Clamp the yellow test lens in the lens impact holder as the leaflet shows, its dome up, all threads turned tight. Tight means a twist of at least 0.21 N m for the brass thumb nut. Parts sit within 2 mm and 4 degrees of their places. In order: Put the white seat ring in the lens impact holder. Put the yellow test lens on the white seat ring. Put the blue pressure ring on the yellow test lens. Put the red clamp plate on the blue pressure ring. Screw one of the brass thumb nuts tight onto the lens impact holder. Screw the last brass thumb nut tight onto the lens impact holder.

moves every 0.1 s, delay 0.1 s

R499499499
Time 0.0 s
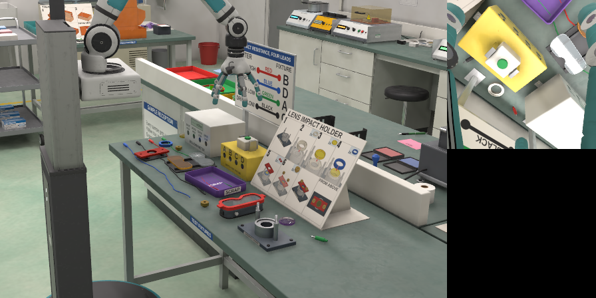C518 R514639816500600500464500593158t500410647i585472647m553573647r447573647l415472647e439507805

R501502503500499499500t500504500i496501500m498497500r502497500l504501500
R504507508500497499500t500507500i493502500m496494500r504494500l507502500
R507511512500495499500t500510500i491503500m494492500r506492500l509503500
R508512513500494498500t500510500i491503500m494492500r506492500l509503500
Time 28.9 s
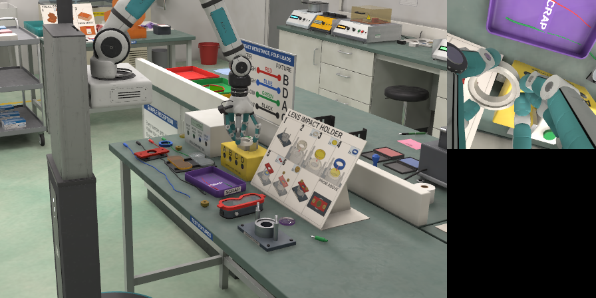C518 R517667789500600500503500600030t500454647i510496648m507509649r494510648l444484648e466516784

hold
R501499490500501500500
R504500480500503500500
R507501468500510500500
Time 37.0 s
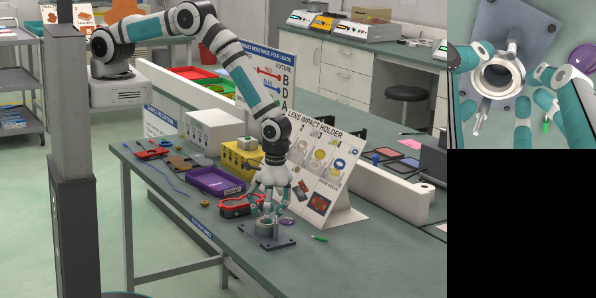C518 R541689690500600500600500499045t500446647i519494647m512517647r492514649l439483648e480555731

R498475501t500501499l500498499
Rr497502500
Rt500501500r497502500l500499500
Rr498503500
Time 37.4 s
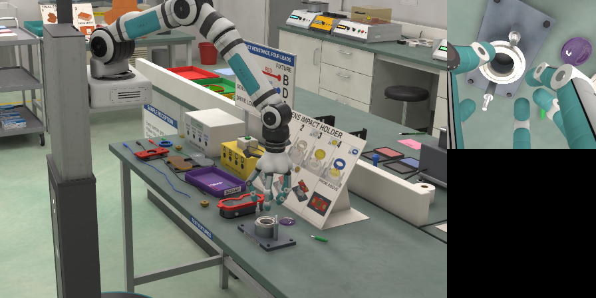C518 R541683690500600500600500499047t500447646i519494647m512517647r488516649l439481647e479551732

R498498501t500511500i515495500m509512500r490513499l521506500
R495492508500499500500t500511500i521493499m512517499r488517498
R491486516500498500500r490514498
R485481529500496500500m506509500
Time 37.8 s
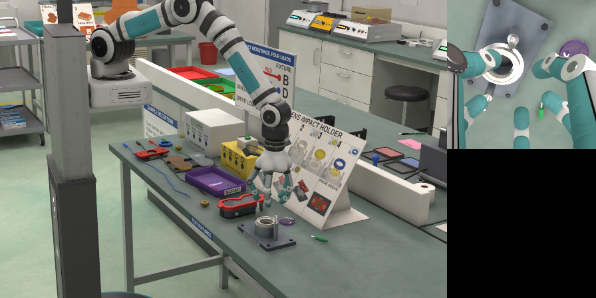C518 R539680693500600500600500500063t500457647i536488646m522530646r478531647l458486647e478547734

R479480540500493500500
R476482550500491500500
R474486556500490500500
R474491559501490501500
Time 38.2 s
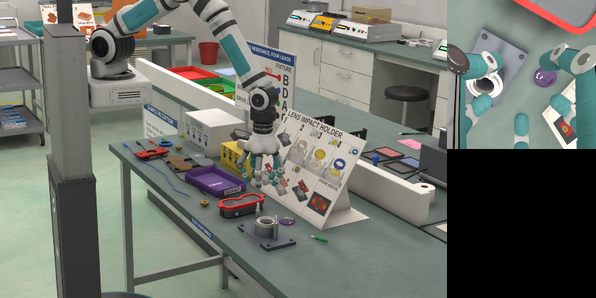C518 R530673714501600499599499513068t500458647i540487646m524534647r476534647l460487647e473531745

R475494560501490501500
R476496560500490500500
R475497559500490500500
R475497559501490500500
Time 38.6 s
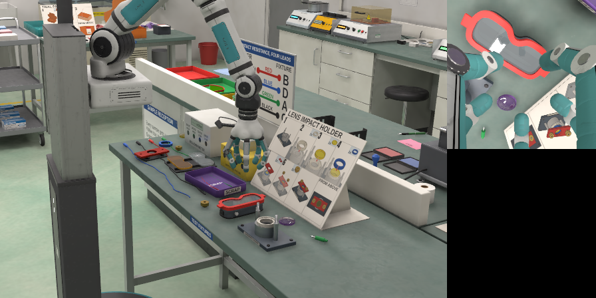C518 R520672740500600499596500527068t500458647i540487646m524534647r475534647l460487647e469522758

R475497559501490500500
R475497559501490501500
R475497559501490501500
R476497559501490500500
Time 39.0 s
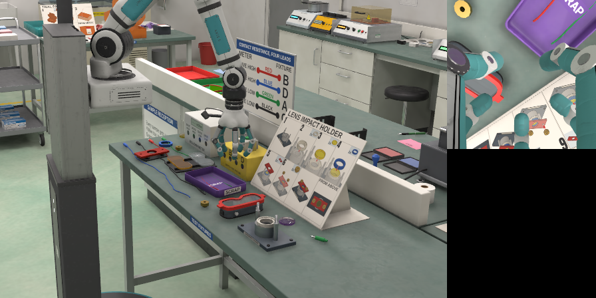C518 R509671766500600499591500542068t500458647i540487646m524534647r475534647l460487647e465516771

R476497559501490500500
R475497559501490500500
R475497559501490500500
R476497559501490500500
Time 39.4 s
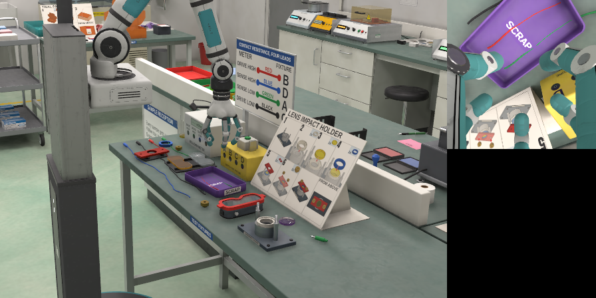C518 R499669792500600499584500555068t500458647i540487646m524534647r475534647l460487647e460513786

R476497559501490501500
R477497560501490501500
R477497560501490500500
R476496559501490500500
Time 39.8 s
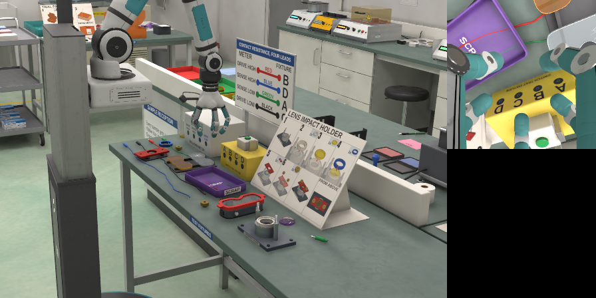C518 R489669818500600499574501567068t500458647i540487646m524534647r475534647l460487647e454512800

R476496559502490500500
R477497559502490501500
R477497559501490501500
R477497560501490500500
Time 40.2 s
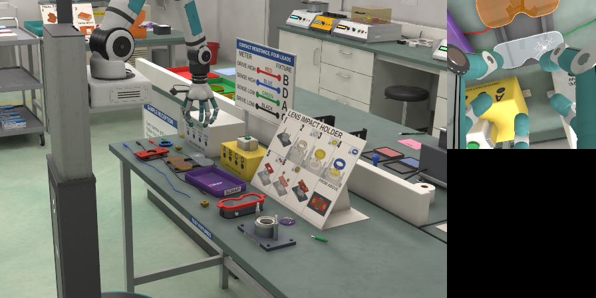C518 R479667844500600499563500577068t500458647i540487646m524534647r475534647l460487647e447513813

R476497560501490500500
R477496560501490501500
R477496560501490501500
R477497559501490501500
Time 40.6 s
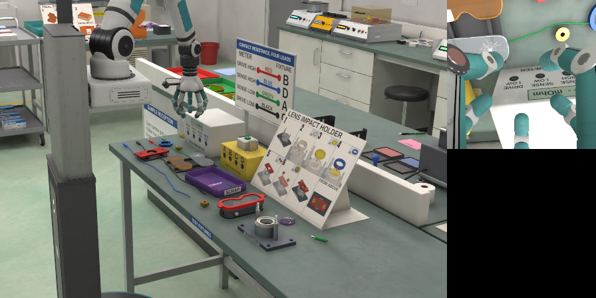C518 R469666870500600499551501586068t500458647i540487646m524534647r475534647l460487647e440517825

R476497559501490501500
R477497559501490500500
R477497559501490500500
R477499559501490501500
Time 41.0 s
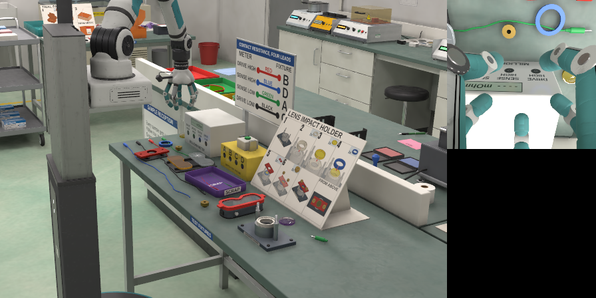C518 R459666896500600499537501593068t500458647i540487646m524534647r475534647l460487647e435524836

R478505558501490501500
R483518554501490500500
R490531548501491500500
R497541536501491500500
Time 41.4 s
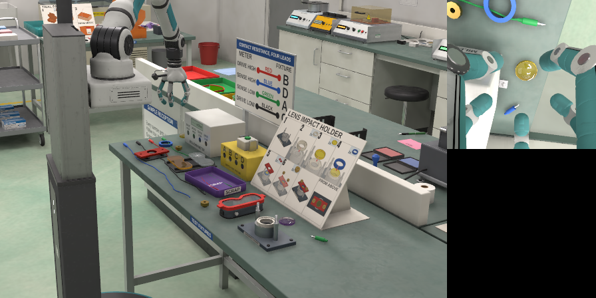C518 R451673920500600499523501597068t500458647i540487646m524534647r475534647l460487647e432539850

R503544524502492500500
R506540513502493500500
R506533507501494500500
R505524504
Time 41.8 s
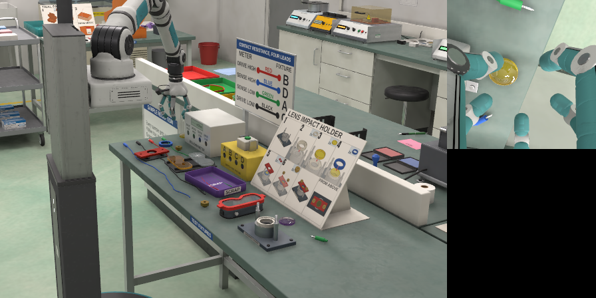C518 R453691928500600499512501599068t500458647i540487646m524534647r475534647l460487647e434556858

R503516502501499500500
R502507500
hold
R500499499
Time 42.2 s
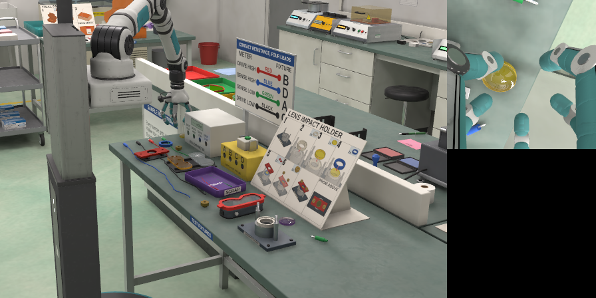C518 R454695929500600500511500599068t500458647i540487646m524534647r475534647l460487647e435560859

hold
R501500498t500502500i499500500m499498500r501498500l502501500
R507505497t500501500r501499500
R514512495t500504499i494502499m496494498r504494498l507502498
R516521495t500501500i499500500m499499500r501499500l501500500
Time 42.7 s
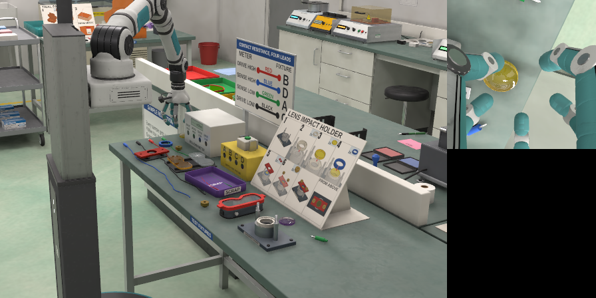C518 R456697928500600500511500599065t500459646i539487646m523532647r476533647l462488647e437562859

R515525495m499499500r500499500l501500500
R509522496t500503499i496501499m497496499r502496499l505502499
R503515498t500501500i500500501m501501500r500501500l499500500
R500507499
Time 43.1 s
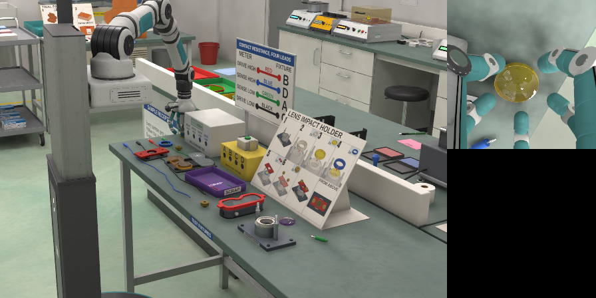C518 R462707927499600500511500599057t500462646i536488646m521529646r478529646l466489646e440571860

Rt500499501
Rr499501501
hold
Rt500501500i499501500m500499500l500500501
Rt500505500i496502500m498497500r502497500l504501500
Rr502496500
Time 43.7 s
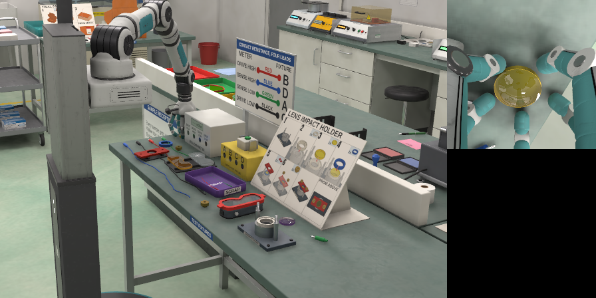C518 R462708927500600500511500599060t500462647i536488646m523531646r478531646l464488646e440571861

Rt500505500i496502500m497497500r502496500l504501500
Rt500505500i496501500m497497500r502496500l504501500
Rt500505500i496501500m498497500r502497500l504501500
Rt500505500i496501500m498496500r503497500l504501500
